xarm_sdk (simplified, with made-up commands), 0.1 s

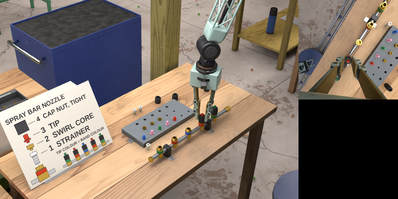R 706 127 108, 0 0 -100, 95 -32 0, 29. Base. Camera 890 1667 1248, 3 -82 -57, -100 -4 0
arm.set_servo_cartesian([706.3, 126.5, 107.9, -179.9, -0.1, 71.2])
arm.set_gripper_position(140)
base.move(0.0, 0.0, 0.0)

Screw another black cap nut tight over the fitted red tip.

arm.set_servo_cartesian([706.4, 126.3, 108.0, -179.9, -0.1, 51.7])
arm.set_gripper_position(98)
base.move(0.1, 0.1, 0.0)
